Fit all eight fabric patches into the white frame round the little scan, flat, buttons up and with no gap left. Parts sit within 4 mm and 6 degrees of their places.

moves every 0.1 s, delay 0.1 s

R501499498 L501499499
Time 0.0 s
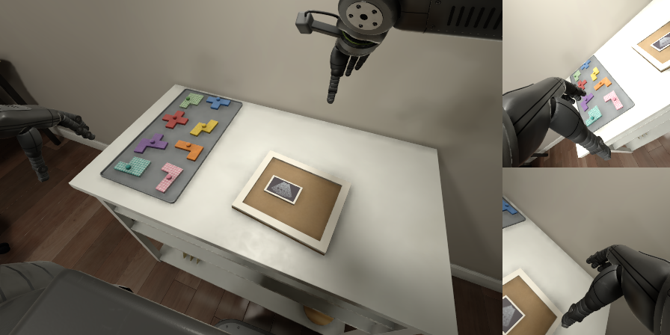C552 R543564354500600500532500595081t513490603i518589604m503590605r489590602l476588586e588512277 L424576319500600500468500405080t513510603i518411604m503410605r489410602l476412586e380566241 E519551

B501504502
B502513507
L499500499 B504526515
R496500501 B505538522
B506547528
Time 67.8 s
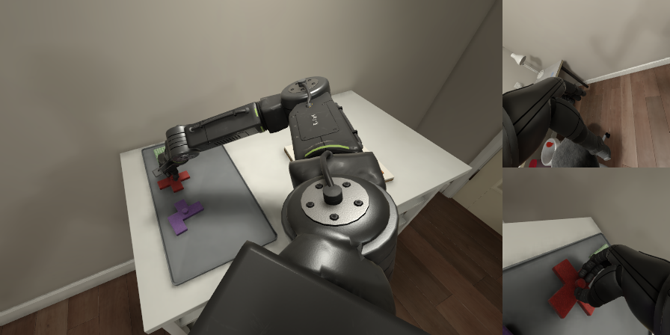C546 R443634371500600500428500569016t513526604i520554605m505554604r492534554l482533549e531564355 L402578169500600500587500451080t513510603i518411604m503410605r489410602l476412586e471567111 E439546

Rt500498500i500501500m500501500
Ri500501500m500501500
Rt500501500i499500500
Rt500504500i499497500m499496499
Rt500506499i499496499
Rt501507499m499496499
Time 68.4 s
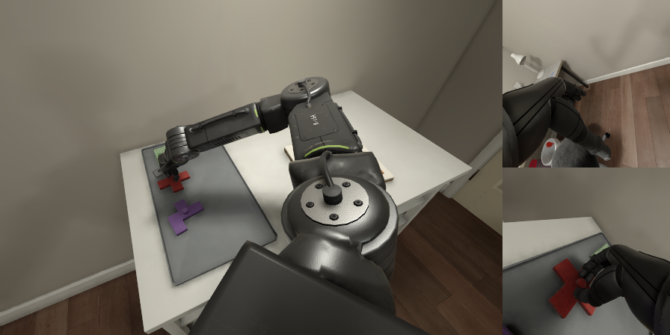C546 R443634371500600500428500569015t513526604i519553605m504553604r492534555l482533550e531564355 L402578169500600500587500451080t513510603i518411604m503410605r489410602l476412586e471567111 E439546

Rt501507499i499496499m499496499
Rt501507498m499496498
Rt500508498
hold
Rm501497499
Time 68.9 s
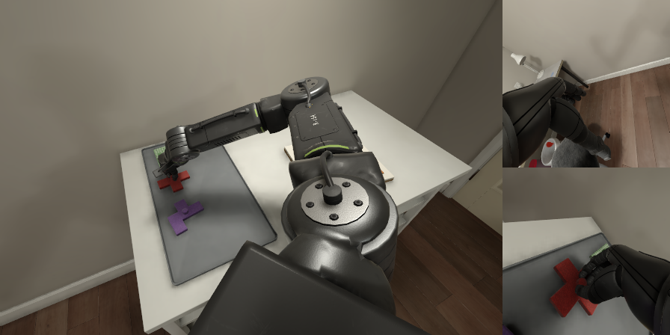C546 R443634371500600500428500569008t513530604i518552605m503550603r492534555l482533550e531564355 L402578169500600500587500451080t513510603i518411604m503410605r489410602l476412586e471567111 E439546

hold
hold
R501495499
R501489499
R501482500
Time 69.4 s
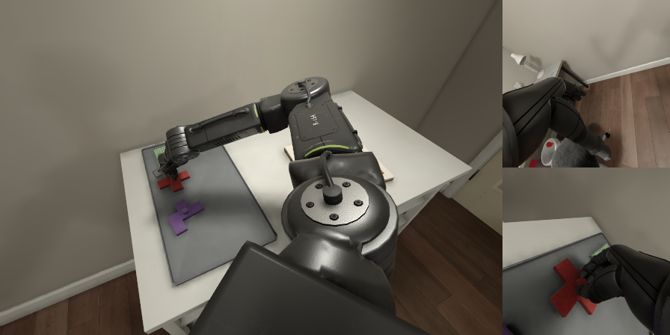C546 R443634371500600500428500569008t513530604i518552605m504550604r492534555l482533550e532564355 L402578169500600500587500451080t513510603i518411604m503410605r489410602l476412586e471567111 E439546

R502478501500501500500
R508476506500504500500
R518477513500507500500
R533479523500513500500
R547481532500519500500
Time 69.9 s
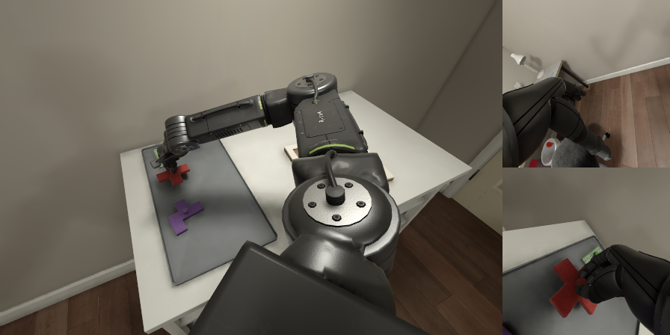C546 R445627373500600500430500571008t513530604i518552605m504550604r492534555l482533550e535561355 L402578169500600500587500451080t513510603i518411604m503410605r489410602l476412586e471567111 E439546

R561484538499524500500
R571487540499527500500
R577490538499529500500
R580493535499529500500
R583496530499530500500
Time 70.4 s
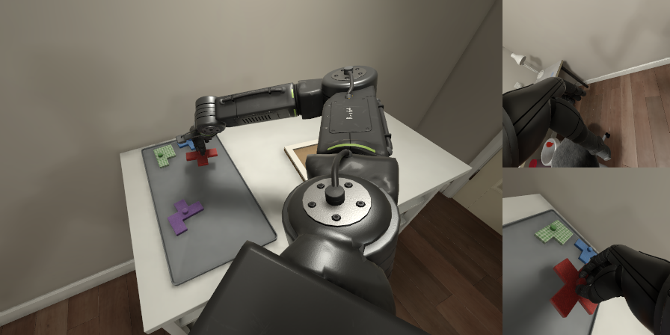C546 R468620387499600499455501589008t513530604i518552605m504550604r492534555l482533550e551556351 L402578169500600500587500451080t513510603i518411604m503410605r489410602l476412586e471567111 E439546

R584498526500530501500
R585499521500530501500e543487476
R586499516500530500500
R586499510499530500500
R587500505499530500500
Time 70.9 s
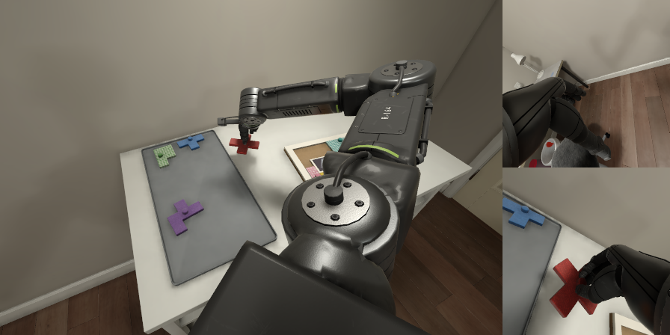C546 R504620398497600499499501600008t513530604i518552605m504550604r492534555l482533550e571550340 L402578169500600500587500451080t513510603i518411604m503410605r489410602l476412586e471567111 E439546

R587500500500529501500
R587500496500529501500e533487466
R586499491500529500500e531489465
R585499486500530500500e529491464
R584500481500530500500e527491463
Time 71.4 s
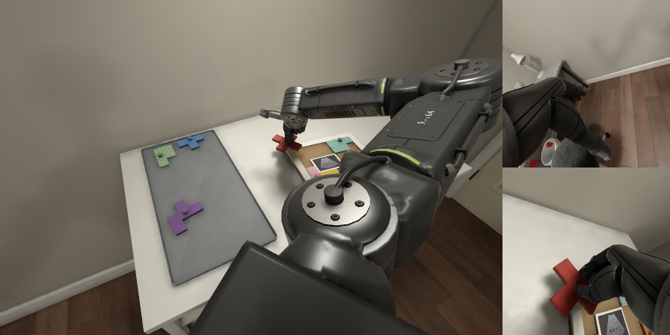C546 R535620398495600500535502594008t513530604i518552605m504550604r492534555l482533550e581545329 L402577169500600500587500451080t513510603i518411604m503410605r489410602l476412586e471567111 E439546

R583502476500530501500
R581504472500530501500
R577507468500529501500
R566509469500526500500
R554512472500521500500e512500474
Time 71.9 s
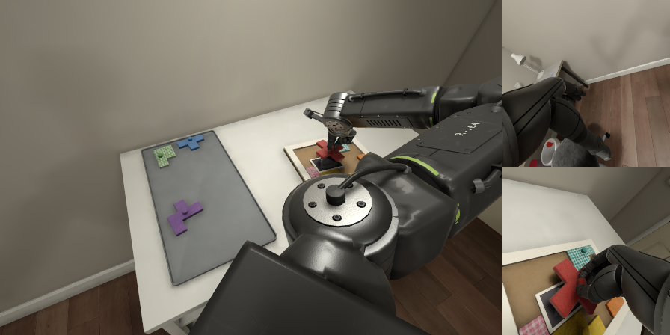C546 R571622388493600502572503569008t513530604i518552605m504550604r492534555l482533550e593541312 L402578169500600500587500451080t513510603i518411604m503410605r489410602l476412586e471567111 E439546

R536514480499515500500
R522514487499509500500
R510510494
hold
hold
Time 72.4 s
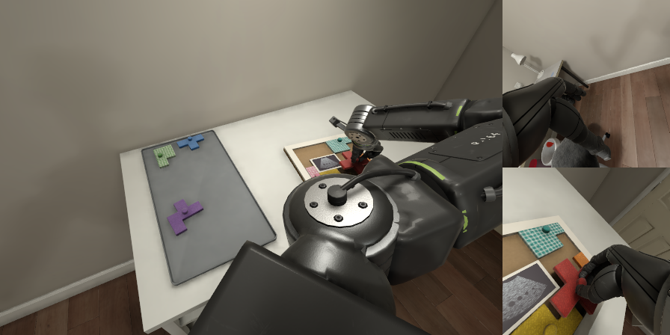C546 R583626381493600503583504556008t513530604i518552605m504550604r492534555l482533550e594542308 L402577169500600500587500451080t513510603i518411604m503410605r489410602l476412586e471567111 E439546

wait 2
R500500500
hold
R499502500500501500500
R499504500500502500500
R499506500
R499507500500502500500
